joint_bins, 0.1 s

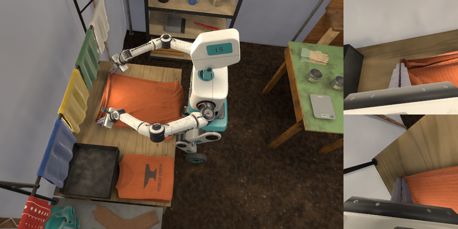R joints 84 23 -86 58 61 -62 -16, 742 -196 849, 56 -2 -83, -69 54 -48, 2. L joints 99 32 -120 70 -108 36 52, 741 239 847, 67 -5 -74, -6 -100 2, 3. Torso joints 281. Base. Camera 264 866 2304, -1 -46 -89, -99 -9 6

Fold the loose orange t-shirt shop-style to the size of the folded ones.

126 125 129 122 124 133 136 1 125 126 130 121 129 124 124 0 128 128 128 128
